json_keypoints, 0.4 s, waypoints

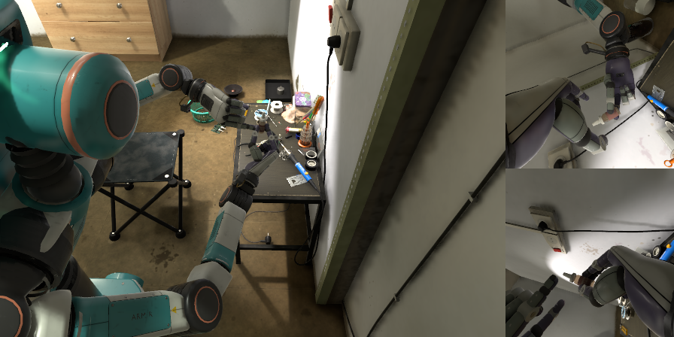R 493 421 623, -19 83 52, 96 26 -6, 11, tips 19 35 122, 25 62 123, 10 61 123, -8 29 64, -17 31 57. L 453 416 671, 90 25 -37, -26 97 1, 48, tips 15 -2 122, 15 -93 121, 6 -36 87, -9 -31 79, -18 -32 70. Camera 486 -317 1223, -2 70 -72, 100 2 0
{"right": {"points": [514.9, 321.5, 560.6, 477.4, 417.3, 624.4, 507.6, 425.3, 622.3], "thumb": [19.1, 34.8, 122.0], "index": [24.8, 61.6, 122.7], "middle": [9.7, 60.7, 122.8], "ring": [-7.6, 29.0, 64.0], "little": [-16.9, 31.1, 56.5]}, "left": {"points": [345.3, 386.8, 715.1, 444.2, 449.2, 671.7, 461.8, 383.4, 670.7], "thumb": [14.9, -1.6, 122.3], "index": [15.3, -93.1, 121.5], "middle": [6.2, -36.3, 87.2], "ring": [-8.6, -31.4, 78.6], "little": [-17.7, -31.8, 70.0]}}

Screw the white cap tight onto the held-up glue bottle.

{"right": {"points": [515.0, 321.6, 560.5, 482.9, 418.8, 624.0, 502.2, 423.9, 622.7], "thumb": [17.3, 67.4, 104.7], "index": [21.8, 47.6, 118.7], "middle": [4.6, 40.5, 111.0], "ring": [-7.8, 29.3, 62.4], "little": [-16.4, 31.1, 57.3]}, "left": {"points": [359.0, 392.5, 711.0, 460.5, 444.0, 666.0, 472.9, 397.7, 666.7], "thumb": [15.0, -13.9, 122.3], "index": [15.4, -76.8, 123.5], "middle": [5.8, -36.0, 87.4], "ring": [-8.6, -31.2, 78.0], "little": [-17.5, -32.1, 70.7]}}
